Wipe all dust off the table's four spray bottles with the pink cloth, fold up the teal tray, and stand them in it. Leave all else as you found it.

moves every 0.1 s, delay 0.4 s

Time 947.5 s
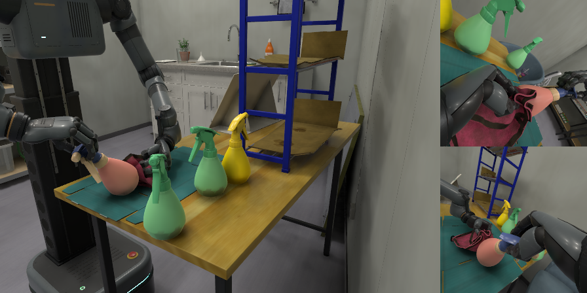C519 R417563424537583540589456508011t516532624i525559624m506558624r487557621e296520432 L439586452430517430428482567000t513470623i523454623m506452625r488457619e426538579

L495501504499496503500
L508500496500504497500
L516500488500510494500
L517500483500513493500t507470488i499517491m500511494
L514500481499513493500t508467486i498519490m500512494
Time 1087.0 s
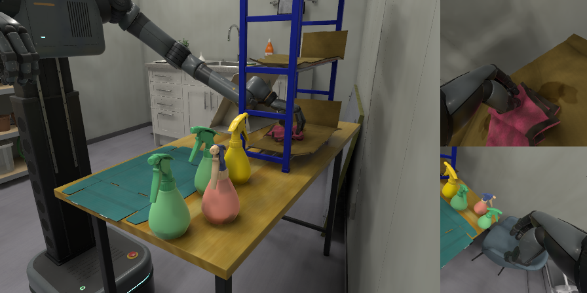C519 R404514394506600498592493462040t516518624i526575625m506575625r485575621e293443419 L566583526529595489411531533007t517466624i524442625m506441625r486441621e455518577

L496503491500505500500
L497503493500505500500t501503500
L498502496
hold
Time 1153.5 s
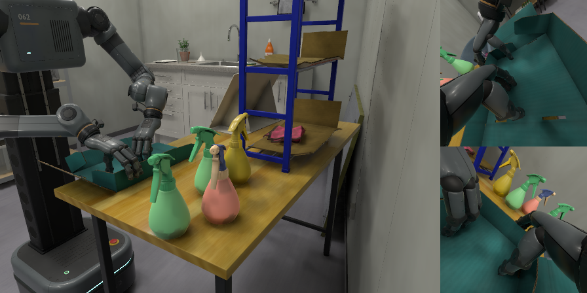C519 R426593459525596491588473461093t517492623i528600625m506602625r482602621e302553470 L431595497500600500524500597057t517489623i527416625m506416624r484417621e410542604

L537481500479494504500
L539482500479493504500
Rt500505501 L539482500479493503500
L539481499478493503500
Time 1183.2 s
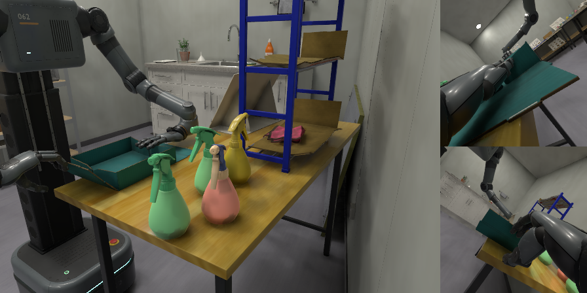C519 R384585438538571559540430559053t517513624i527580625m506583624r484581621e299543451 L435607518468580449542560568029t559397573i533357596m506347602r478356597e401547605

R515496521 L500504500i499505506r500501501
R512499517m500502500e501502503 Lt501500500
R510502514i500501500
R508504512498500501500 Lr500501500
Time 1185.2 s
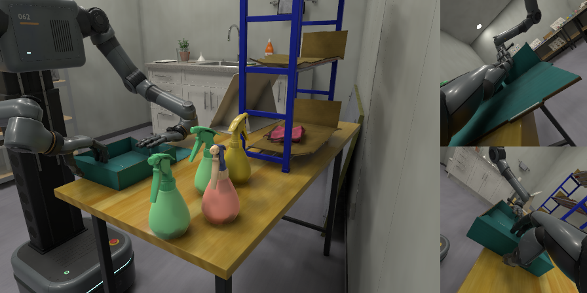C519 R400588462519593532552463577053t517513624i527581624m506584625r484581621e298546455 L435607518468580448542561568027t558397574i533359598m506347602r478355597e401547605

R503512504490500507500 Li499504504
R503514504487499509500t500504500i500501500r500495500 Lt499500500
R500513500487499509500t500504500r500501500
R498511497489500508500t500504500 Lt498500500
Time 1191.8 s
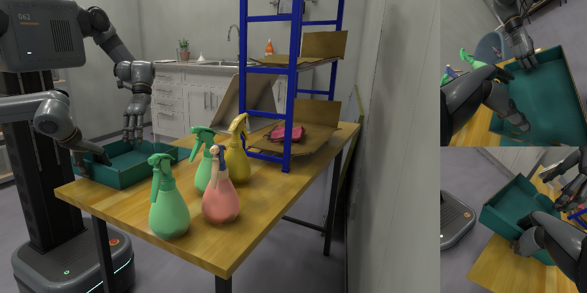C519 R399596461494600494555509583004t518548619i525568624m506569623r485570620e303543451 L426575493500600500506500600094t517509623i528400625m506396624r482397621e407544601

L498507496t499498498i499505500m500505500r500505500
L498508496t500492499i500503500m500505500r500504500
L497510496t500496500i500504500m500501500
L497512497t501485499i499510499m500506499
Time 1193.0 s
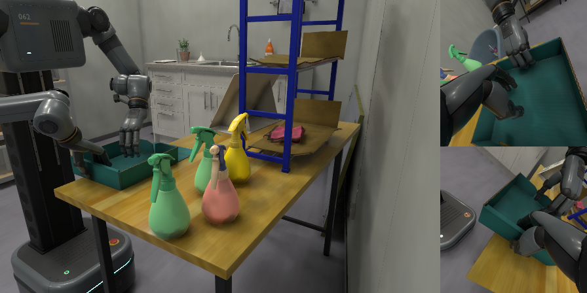C519 R399596461494600494555509583004t518548619i526568624m506569623r485570620e303543451 L423587489499600500506500600046t517484624i526422625m506420624r484418621e404547598

L499511500
L500510500
L500508501
L500510502m500498500
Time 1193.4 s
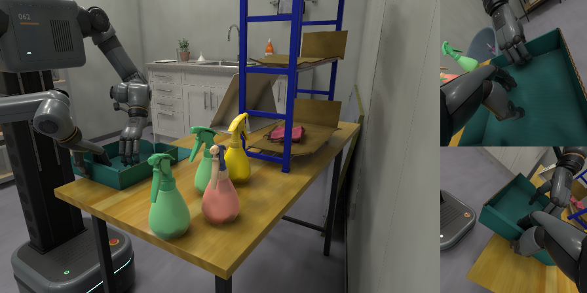C519 R399596461494600494555509583004t518548619i526568624m506569623r485570620e303543451 L423595488499600500506500600052t517487624i527419625m506419625r484418621e403548598

Rt504517491i499483495m500492497r499496499
Ri499483495r499496499 L500511502
Ri499483495r499496499 Lm500498500
Ri499483495r499497499 Lm500498501
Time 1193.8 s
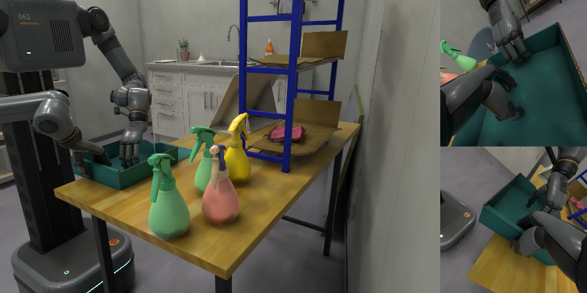C519 R399596461494600494555509583004t517548619i526568624m506570623r485570620e303543451 L422597488500600499506501600051t517487624i527420624m506421624r484418621e402548598

Ri499483495r499497499 Lt500499500i500498501m500498501
Rr499497499 Lm500498501
Rr499497500 L500514503
Rr499497500 L500515503
Ri499483494r499497499 L500516503i500497501m500497501
Ri499483494r499496499 L501517503t500498501
Ri499483494r499496499 Li500496500
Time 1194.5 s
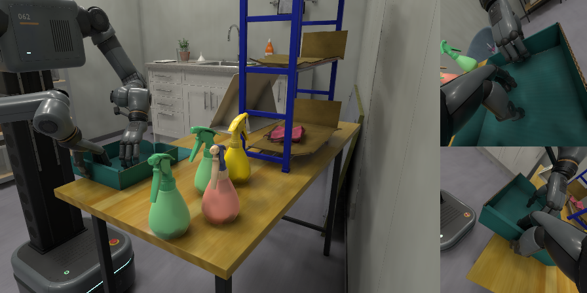C519 R399596461494600494555509583004t518548619i525568624m506569623r485569620e303543451 L422597488500600499506501600052t517488623i527420625m506420624r484418621e402548598

Ri499483495r499497499
Ri499483495r499496499 Li500495500
Rt504518492i499483495r499497499 Lt500497500
Ri499483494r499497499
Rt504518491i499483494r499497499 Li501494500
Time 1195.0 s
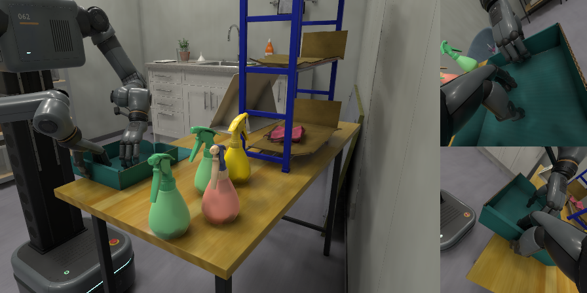C519 R399596461494600494555509583004t518548620i525568624m506569623r485569620e303543451 L422597488499600499506501600052t517488624i526421625m506419625r484418621e402548597

R500500499502499499500t505519490m500492497r499497500 Lm500498501
R500499498506500497500i499482494r499497500
R500497498508500495500i499482494r499497499
R500494498508500495500i499482494r499496499 L500517503t500496500
R501491498506500496500i499482494r499496499
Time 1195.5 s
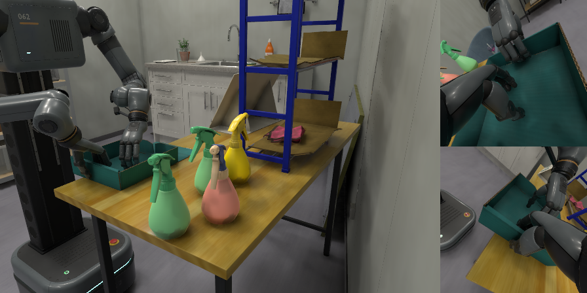C519 R399596461494600494555508583004t518548620i525568624m506569623r485569620e303543451 L422597488500600499506501600052t517488624i527420625m506418624r484418621e402548597

R501489498504500498500i499483494r499497499
R501488498503500498500t505521489i499483494r499497499
R502488498503500498500i499483494r499497499 Li500495501
R502491498500500500500i499483494r499497500 Lt499495500m500499502
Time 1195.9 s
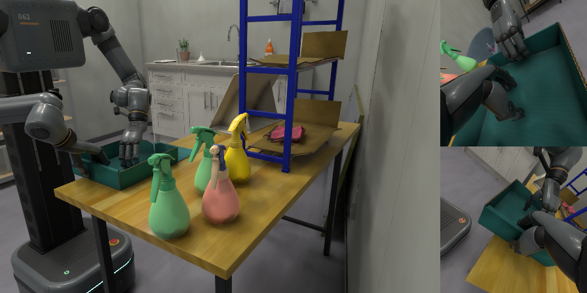C519 R399595461501600505555496584004t518547621i525567624m506568623r485569620e301544452 L422597487500600499506501600053t517489624i527420624m506419624r484418621e402548597

R503496499497500502500t504525485m500492498
R503501500494500503500
R503503500493500504500i499482494r500496499 Li500496500
R502506500492499505500
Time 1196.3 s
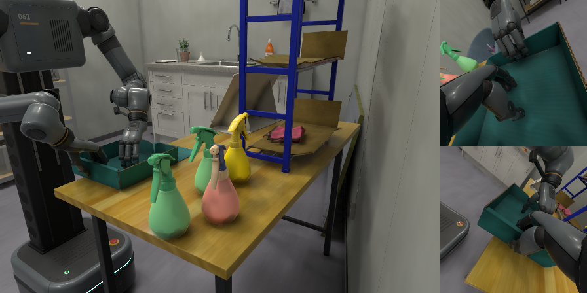C519 R398594461502600507555493583004t518547621i525567624m506568623r485568620e300543451 L422597487500600498506502600053t517488624i527419625m506418624r484418621e402548597

R502509500492499506500 Lm500500501
R502511500493500506500 L501518503i500498500
R501512499495500505500 Lt500495500i500500499m500501500
R501513498497500504500 Lt500492500i500503500m500503500
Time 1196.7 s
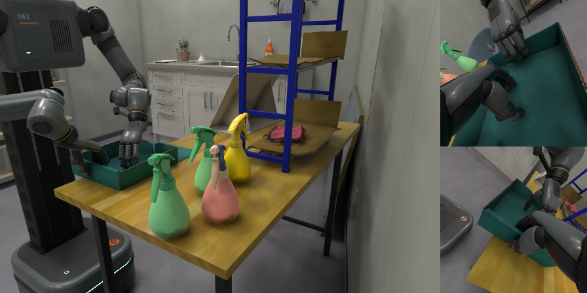C519 R399594461496600496554505584004t518547621i525567624m506567623r486568620e302543450 L422597488500600498506502600054t517488623i527417625m506418625r484418621e402548597

R501513498 Lt501488499i500506500m500504499
L501518503
Lt501489499
Lt501491499m500501500
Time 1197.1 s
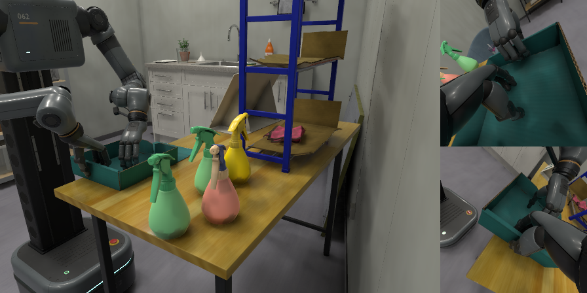C519 R399594461492599489554514583004t517546621i525566623m506566623r486567620e304542450 L422597488501600499506501600054t517487623i527416625m506417625r484418621e402548597

R501511498503500500500t502514494i499492498m500497500r500499500 L501519502t501494500i500505500m500500501
R502507498508500496500t500501500i500500501m500499500r500501500 Lt501496500i500504500m500499501
R503506499509501495500t500499500i500501500m500501500 Lt500497500i500503500
R504505500506501497500t500499500i500502500m500502500r500502500 L501518503502500500500m500498500
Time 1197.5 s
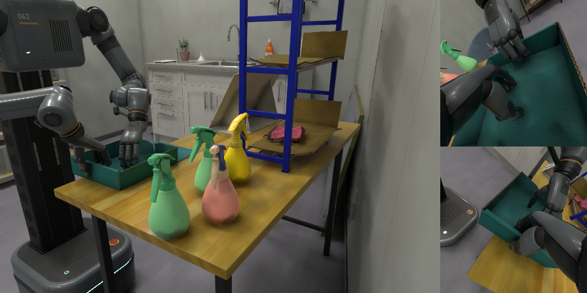C519 R399594461491599488554515583004t517545621i525565623m506566622r486566620e305542450 L422597488500600499506501600052t517487623i527415625m506421624r484418621e402548597

R504503502503500499500t500499499i500503500m500503500r500503500 Lt500497500
R504501502t500500499i500503500m500503500r500503500 Li500501500
R504500502t500486500i501509501m500510501r499509500 Lt500498500
R503499501t500474500i501515501m500515501r499513501
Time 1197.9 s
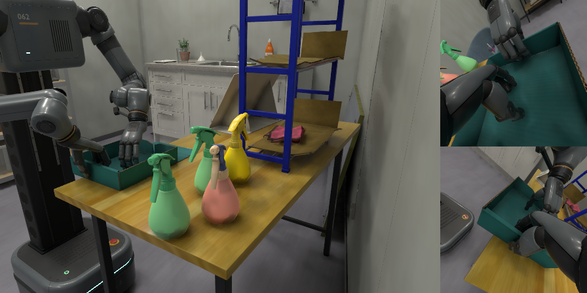C519 R399595462497600498554503584009t517541622i525566624m506567623r486567620e303543451 L422597487500600499506501600052t517488623i527417624m506422624r484418621e402548597

R503496500t500468500i501515501m500515502r499514501 Lt500497501
R502491498t500483501i501509500m500508501r499507500 L501518504
R502485498t500495501i500502500m500502501r500501500
R502481499i500498500m500498500r500497500 Li500502501
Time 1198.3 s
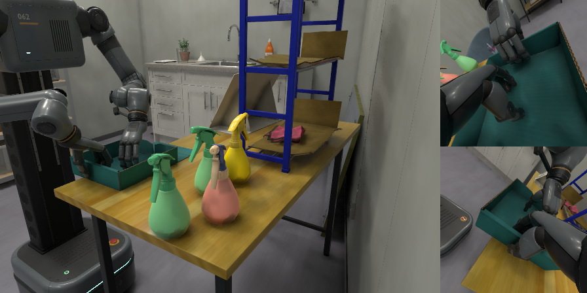C519 R400594463498600499554502584032t517528623i526576625m506577624r485577620e303543451 L422597487500600499506501600053t517488623i527417624m506421624r484418621e402548597

R503477499t500502500i500496500m500497500 Lt500495500
R503475499m500497500 Lt501494500i500503501
R503481498
R502492498 Li500503500
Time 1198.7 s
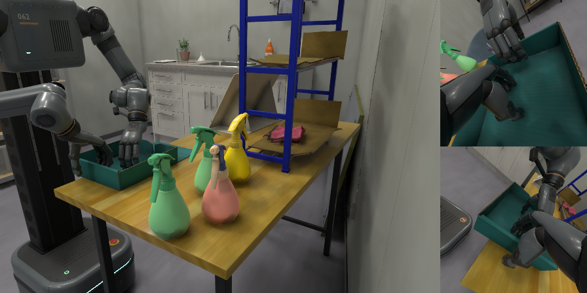C519 R400588463498600499554502584056t517511624i527584625m506584625r484582621e303542449 L422597487500600500506500600053t516488623i527417624m506421624r484418621e402548597

hold
hold
hold
hold
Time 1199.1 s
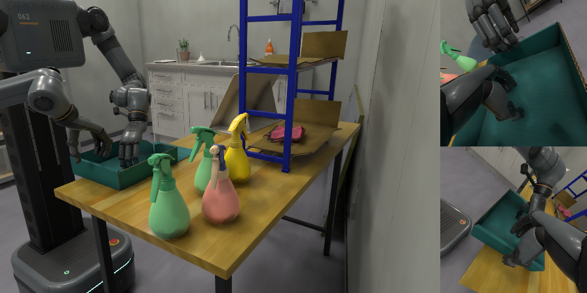C519 R400580463498600499554502584052t517512624i527581625m506581625r484581621e303541447 L422597487500600499506501600053t517488623i527417625m506420624r484418621e402548597

R503502499
R504502499
hold
R503502498
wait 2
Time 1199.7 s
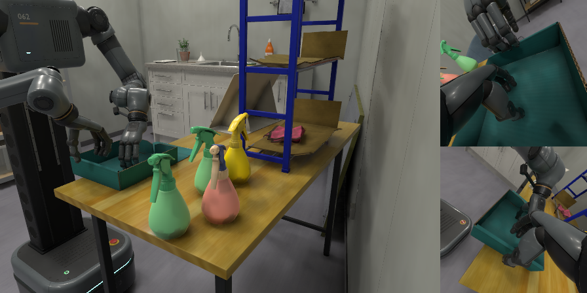C519 R400580463498600499554502584052t517512624i527581625m506581625r484581621e303541447 L422597487500600499506501600053t517488623i527417624m506420624r484418621e402548597

L504497507
L506476511
L508456511499500500500t500503500i500502500m500499500
R502498503500502500500 L507451515497502500500
R507497508500508500500 L505466519495504501500
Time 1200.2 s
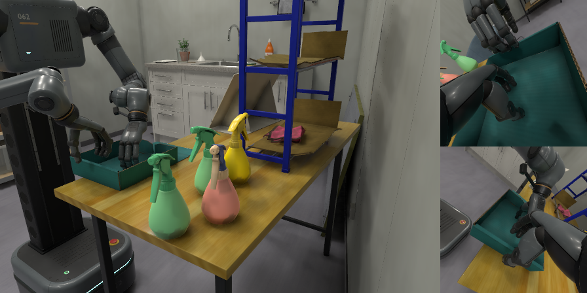C519 R401580462498600499554502584052t517512624i527581625m506581625r484581621e304541447 L422597488500600500506500600052t517487623i527416624m506420624r484418621e403548598

R508498507 L503486513496503502500
hold
hold
hold
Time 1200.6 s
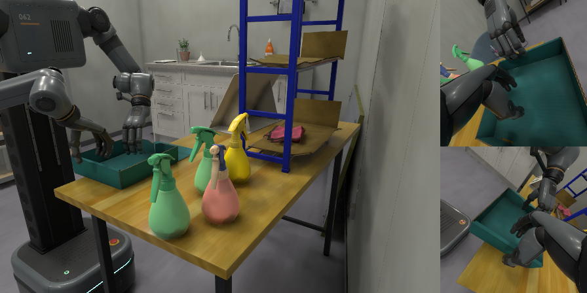C519 R402580462497600500555502583052t517512624i527581625m506581625r484581621e304541447 L425582493500600499507501600050t517486624i527419624m506419624r484418621e406545603

hold
hold
R520502518499517499500 L505491530487508504500e482497533
R540504536499534498500 L511482558474515508500e458499553
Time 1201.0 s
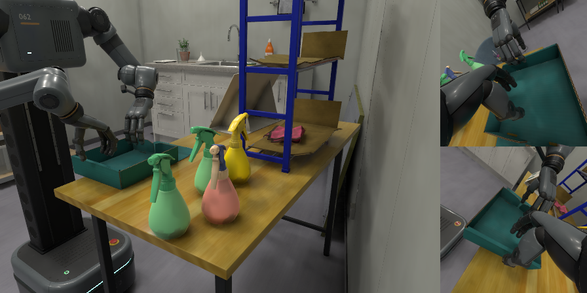C519 R404579464497600500560502580052t517512624i527581625m506581625r484581621e305541448 L426578496498600495509505599052t517487623i527420624m506419624r484418621e406543607

R540509541499533497500 L512480569470517509500e453498547
R527519534499522498500 L511485564473516508500e466496530
R514529519500511499500 L510489554476514507500e480496517
R505534507500505499500 L510490549477514507500
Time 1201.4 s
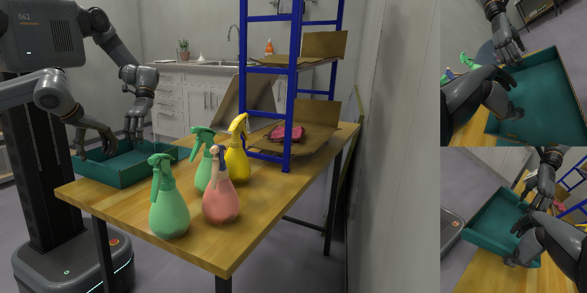C519 R409580468498600500573502569052t517512624i527581625m506581625r484581621e308546454 L427576503493598484517517597052t517487623i527419624m506419624r484418621e398543618

R501529502 L508492537482511506500
R500517501 L504496519
R500510501 L501499506498502501500
R499508500
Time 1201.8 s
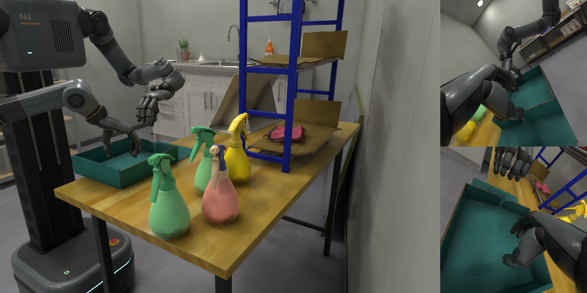C519 R419587480499600500589501546052t517512624i527581625m506581625r484581621e311550462 L430570526479586454531551580052t517488623i527419624m506419624r484418621e388542627

R499507499
R499507499
hold
L501501499
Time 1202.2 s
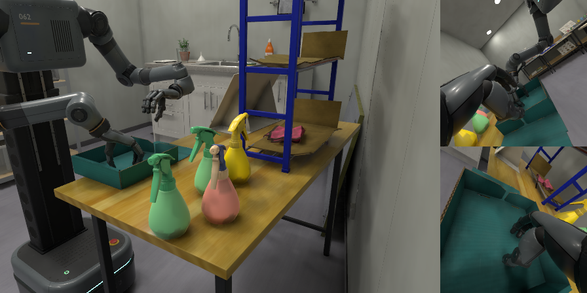C519 R420596481500600500589500545052t517512624i527581625m506581625r484581621e310551465 L432567536470576443536565567052t517488623i527419624m506419624r484418621e386542627

hold
Rt499501500i500501500
hold
R499509499t499502500
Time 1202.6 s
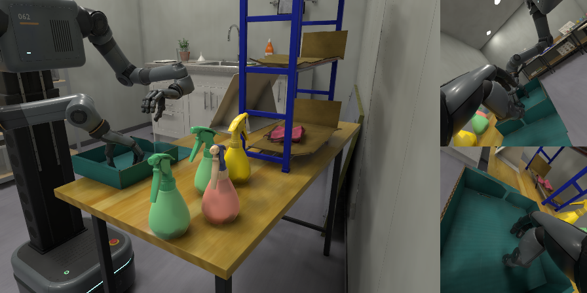C519 R420597481501600500589499545052t517512623i527580625m506581624r484581621e310551465 L432567536470576443536565567052t517488623i527419624m506419624r484418621e387542627

R499511499
R498514498
R498515498m500502500
R498516498i500502500
R498517498t499503501m500502501
